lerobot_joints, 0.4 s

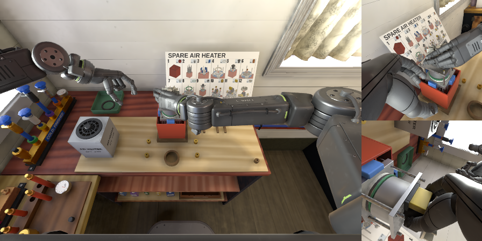R joints 79 30 -98 116 9 -51 5, 540 38 1027, 89 -5 -46, 3 100 -5, 33, tips 19 18 106, 19 64 108, 4 63 105, -11 92 101, -24 88 86. L joints 100 65 -103 105 122 -46 3, 494 174 1078, -29 -42 -86, -82 57 0, 44, tips 12 -11 105, 20 -68 105, 6 -67 105, -9 -33 56, -18 -33 50. Torso joints 770. Base. Head 0 53. Camera 129 1 1432, 60 0 -80, 0 -100 0
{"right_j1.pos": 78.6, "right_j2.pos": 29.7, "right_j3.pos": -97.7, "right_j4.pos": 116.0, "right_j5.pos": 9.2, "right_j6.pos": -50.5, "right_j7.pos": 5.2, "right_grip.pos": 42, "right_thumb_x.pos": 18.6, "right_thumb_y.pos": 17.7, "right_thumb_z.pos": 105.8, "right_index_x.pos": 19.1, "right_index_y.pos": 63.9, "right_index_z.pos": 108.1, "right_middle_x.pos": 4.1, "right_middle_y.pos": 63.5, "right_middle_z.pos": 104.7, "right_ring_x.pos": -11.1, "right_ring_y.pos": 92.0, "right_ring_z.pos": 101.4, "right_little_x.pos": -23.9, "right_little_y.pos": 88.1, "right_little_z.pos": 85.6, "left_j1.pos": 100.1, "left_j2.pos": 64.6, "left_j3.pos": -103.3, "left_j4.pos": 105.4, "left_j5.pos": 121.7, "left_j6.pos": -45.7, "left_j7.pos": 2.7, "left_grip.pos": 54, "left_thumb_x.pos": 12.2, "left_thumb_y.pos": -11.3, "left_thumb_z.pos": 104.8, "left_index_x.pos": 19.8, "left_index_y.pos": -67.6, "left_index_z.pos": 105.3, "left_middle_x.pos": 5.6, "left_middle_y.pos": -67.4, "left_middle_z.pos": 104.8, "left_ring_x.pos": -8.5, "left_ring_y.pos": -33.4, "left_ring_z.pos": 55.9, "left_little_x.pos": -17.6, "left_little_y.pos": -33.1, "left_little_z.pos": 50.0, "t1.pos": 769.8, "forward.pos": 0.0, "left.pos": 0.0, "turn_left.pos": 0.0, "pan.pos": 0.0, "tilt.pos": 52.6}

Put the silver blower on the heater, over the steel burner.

{"right_j1.pos": 78.2, "right_j2.pos": 29.7, "right_j3.pos": -97.7, "right_j4.pos": 115.9, "right_j5.pos": 8.6, "right_j6.pos": -50.4, "right_j7.pos": 5.3, "right_grip.pos": 23, "right_thumb_x.pos": 17.8, "right_thumb_y.pos": 45.5, "right_thumb_z.pos": 97.7, "right_index_x.pos": 17.6, "right_index_y.pos": 44.0, "right_index_z.pos": 104.0, "right_middle_x.pos": 4.2, "right_middle_y.pos": 55.7, "right_middle_z.pos": 102.5, "right_ring_x.pos": -11.2, "right_ring_y.pos": 92.0, "right_ring_z.pos": 101.4, "right_little_x.pos": -24.0, "right_little_y.pos": 88.6, "right_little_z.pos": 85.2, "left_j1.pos": 100.1, "left_j2.pos": 64.5, "left_j3.pos": -103.3, "left_j4.pos": 105.4, "left_j5.pos": 121.7, "left_j6.pos": -45.6, "left_j7.pos": 2.7, "left_grip.pos": 54, "left_thumb_x.pos": 12.3, "left_thumb_y.pos": -11.3, "left_thumb_z.pos": 104.9, "left_index_x.pos": 20.0, "left_index_y.pos": -68.6, "left_index_z.pos": 105.3, "left_middle_x.pos": 5.6, "left_middle_y.pos": -67.6, "left_middle_z.pos": 104.8, "left_ring_x.pos": -8.6, "left_ring_y.pos": -33.4, "left_ring_z.pos": 55.8, "left_little_x.pos": -17.3, "left_little_y.pos": -33.1, "left_little_z.pos": 50.1, "t1.pos": 769.9, "forward.pos": 0.0, "left.pos": 0.0, "turn_left.pos": 0.0, "pan.pos": 0.0, "tilt.pos": 52.6}
